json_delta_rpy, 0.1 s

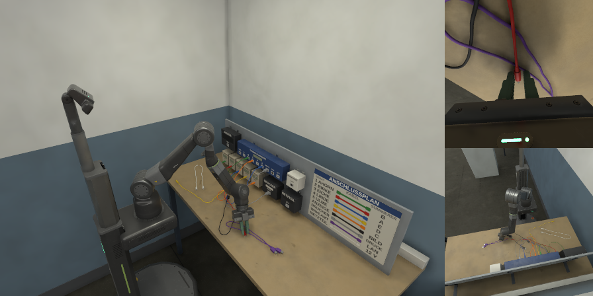R 435 -391 18, -13 -35 -93, 94 -34 0, 16. Base. Camera -244 -1195 1053, 50 74 -45, 82 -57 -3

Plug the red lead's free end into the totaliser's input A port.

{"arm": {"grip": 0.15}}
